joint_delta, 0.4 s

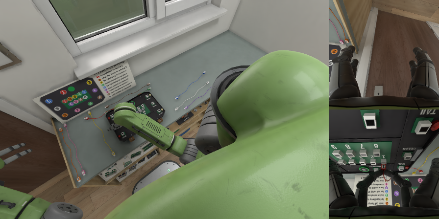R joints -27 -29 51 91 19 -104 -32, 481 -60 60, 49 -1 -87, 1 100 0, 126, tips 18 -105 127, 18 103 128, -18 6 144, -18 -10 145. L joints 33 -14 67 64 46 -109 -75, 543 437 139, 49 9 -87, -17 99 0, 126, tips 18 74 147, 18 -74 147, -18 -74 147, -18 74 147. Torso joints 637. Base. Camera 84 -39 726, 39 -29 -87, -60 -80 0

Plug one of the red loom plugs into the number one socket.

R499501494497495510498500t500501500i500500500m500484491r500516493 L500501500499500500500500t500500500i500500500m500500500r500500500 B500500500
